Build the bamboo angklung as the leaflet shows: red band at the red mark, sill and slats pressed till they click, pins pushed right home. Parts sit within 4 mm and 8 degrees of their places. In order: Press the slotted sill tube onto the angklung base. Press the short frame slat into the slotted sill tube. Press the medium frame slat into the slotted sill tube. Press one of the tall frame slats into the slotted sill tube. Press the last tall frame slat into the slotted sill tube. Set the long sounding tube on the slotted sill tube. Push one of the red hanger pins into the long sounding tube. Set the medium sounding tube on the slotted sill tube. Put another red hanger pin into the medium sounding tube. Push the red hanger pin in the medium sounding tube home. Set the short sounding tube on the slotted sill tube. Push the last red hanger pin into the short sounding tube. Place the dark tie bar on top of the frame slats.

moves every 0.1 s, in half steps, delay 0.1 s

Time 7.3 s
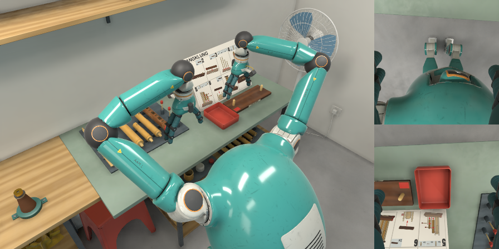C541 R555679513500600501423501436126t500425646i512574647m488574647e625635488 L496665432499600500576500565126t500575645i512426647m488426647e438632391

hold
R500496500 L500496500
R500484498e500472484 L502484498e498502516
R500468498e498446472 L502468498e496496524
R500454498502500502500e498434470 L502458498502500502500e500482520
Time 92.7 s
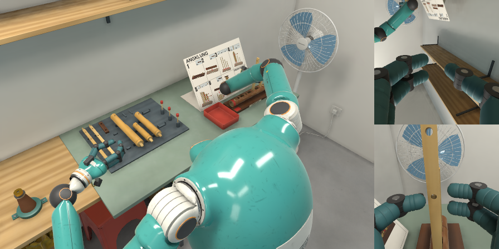C541 R593697580576498565564499424023t500479630i512520630m488519630e586648502 L436666414544501590410501544019t500519645i512482646m488483646e437697299

R458492480494494502500 L478514500486490490500t500498500i500501500m500501500
R450484484488490504500e494468500 L474518502482488486500t500501501i500500501m500499501
R442476490482486504500 L472520502478484484500m500498501
R432472492474482506500 L468522500476482482500
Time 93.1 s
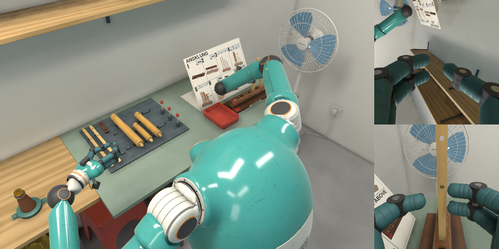C541 R582695576573504569569495427023t500479630i512520630m488519630e585644503 L431670415537509592408514536016t500517645i512483646m488484646e435692296

R426468492472480508500 L468522500478480478500e490450474
R424468490470480510500 L468522500478480476500
R422472490470480512500 L470522500478480476500
R422474488472478512500 L472522500480478478500
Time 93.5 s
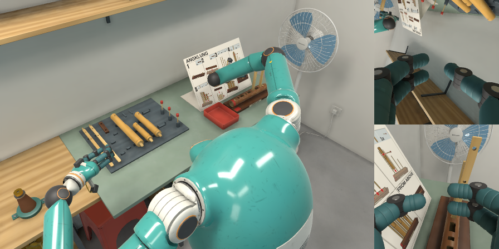C541 R566689574561524575579486441023t500479630i512520630m488519630e586635501 L423675415526519595408535518018t500518646i512483647m488483647e433682291

R422476486472478512500 L472520500482478476500
R424476486472478514500 L474518500482478476500
R424478484474478514500 L474520498482478476500e488434490
R426480482476476516500 L474518498484478474500e488432494
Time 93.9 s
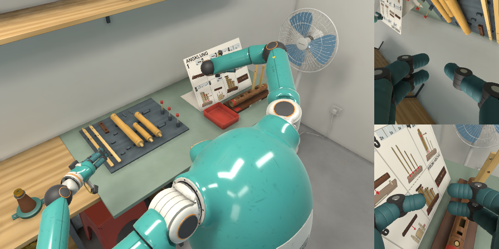C541 R546684571543548577590483460023t500479630i512520630m488519630e585627500 L416680414514530594416554495018t500518646i512483647m488483647e430667287

R426482480476474516500 L474518498486478474500e488434502
R428482480478474518500 L476518498486478474500
R428482480480474520500 L476518498486478474500
R432488478482472518500 L478518498486478476500
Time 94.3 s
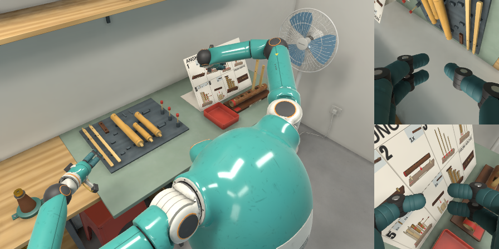C541 R531681567523563574597490478023t500479630i512520630m488519630e585624499 L411683414506537593429567478018t500518646i512483647m488483647e428656287

R434486476486472518500 L480514498490480480500
R440484476486470520500e514486494 L484512498492484482500
R444484476488470520500 L488508498494488486500
R446484476492470520500 L492504498494492490500
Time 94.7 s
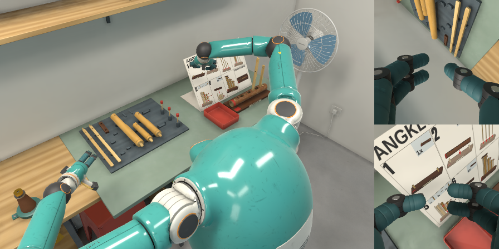C541 R517677561498573568600502500023t500479630i512520630m488520630e587622498 L407687413500543590444575464018t500518646i512483647m488483647e426644290

R448488476492468520500 L496504498
R452486476492468520500
R456484474494468520500
R460484474496468520500
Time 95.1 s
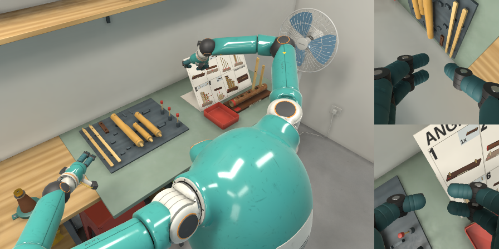C541 R505674556472575560596518523023t500479630i512520630m488520630e591622498 L406687413499545589447576461018t500518646i512483647m488483647e426641291

R462484474496468520500
R462482474494468520500
R464480474494468520500
R468482472496468520500
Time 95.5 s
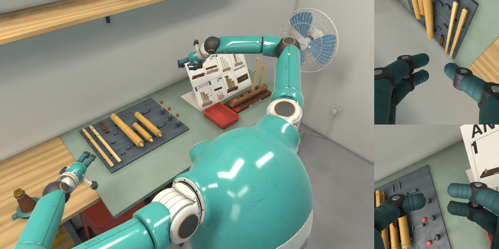C541 R494670549445570546582534546023t500479630i512520630m488520630e597624497 L406687413499545589447576461018t500518646i512483647m488483647e426641291

R472482470496466522500
R474482468496466522500
R476478468498468520500
R476478464498468520500
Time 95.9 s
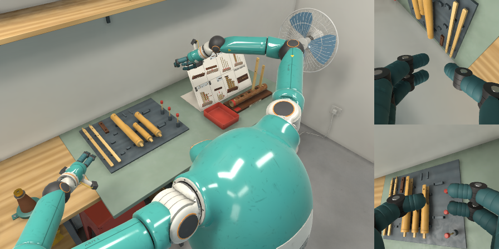C541 R489666542427562531565546561023t500479630i512520630m488520630e600626497 L406687413499545589447576461018t500518646i512483647m488483647e426641291

R480478462498468522500
R484478460498468524500
R488476456500470524500
R490478452502470524500
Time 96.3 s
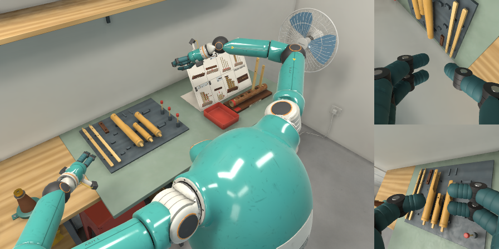C541 R484660532412547509537556574023t500479630i512520630m488520630e604632497 L406687413499545589447576461018t500518646i512483647m488483647e426641291

R492476446504470524500
R496478442504470524500
R500478440506470526500e516536498
R504480440510472526500
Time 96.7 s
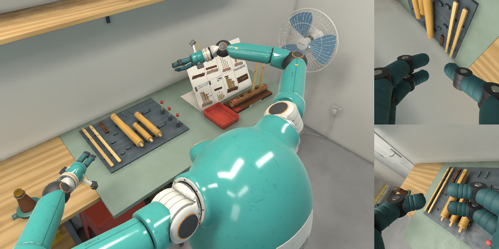C541 R483655519405530490510558581023t500479630i512520630m488520630e607640497 L406687413499545589447576461018t500518646i512483647m488483647e426641291

R508480436512474526500
R510484434512474526500
R512482434516474526500
R514482432518474524500
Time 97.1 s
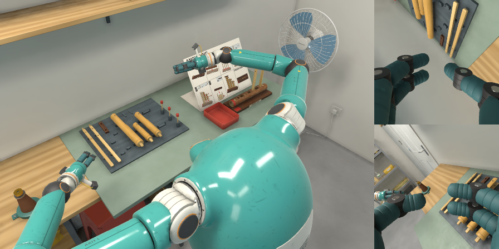C541 R484651507404515476487550585023t500479630i512520630m488520630e610646496 L406687413499545589447576461018t500518646i512483647m488483647e426641291

R516486430518476522500
R518488430520478522500
R520488430522478522500
R520488432522478522500e504528496
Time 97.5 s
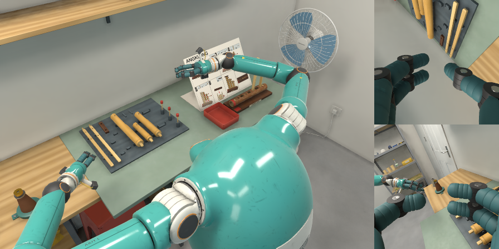C541 R488647491408504461464533587023t500479630i512520630m488520630e613655495 L406687413499545589447576461018t500518646i512483647m488483647e426641291

R518490434524478520500
R518492436524480518500
R518492446520484514500
R516496456518486512500e496528496
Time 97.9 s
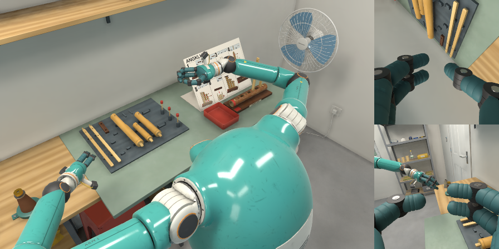C541 R492645476415500448448511585023t500479630i512520630m488520630e614661494 L406687413499545589447576461018t500518646i512483647m488483647e426641291

R512498466514490510500e492532498
R508498476510492506500e494522498
R504500486e496512500
hold
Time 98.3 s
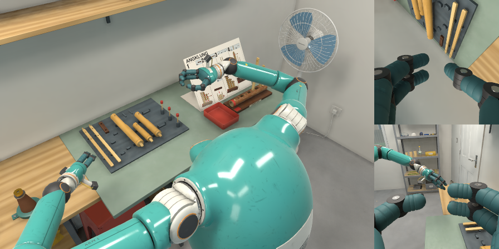C541 R495644469419500442442500581023t500479630i512520630m488520630e613666493 L406687413499545589447576461018t500518646i512483647m488483647e426641291

R500502500500500500500
hold
hold
B502497498
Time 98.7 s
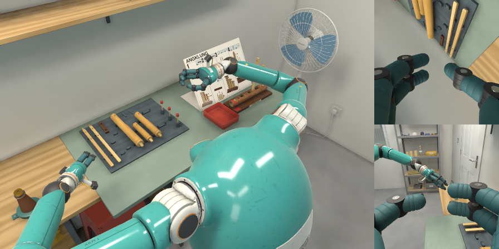C541 R495644469419500441441499581023t500479630i512520630m488520630e613666493 L406687413499545589447576461018t500518646i512483647m488483647e426641291

B504492493
R500502504 B506486488
B509480484
B511476480
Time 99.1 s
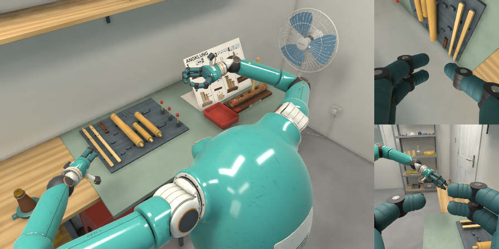C541 R499644474417500444444499583023t500479630i512520630m488520630e616666495 L409687420501545589446576463018t500518646i512483647m488483647e426641296

B513472476
B514469473
B515466471
B516464470
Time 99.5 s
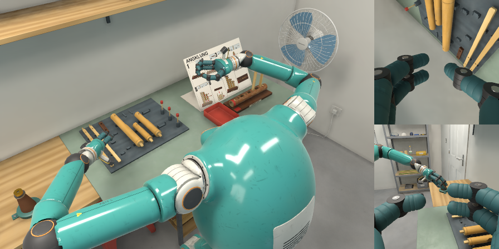C541 R512644489413500450450499587023t500479630i512520630m488520630e630666501 L418687443508545589443576467018t500518646i512483647m488483647e426641317

B516464470
B516465470
B515467471
B514469473
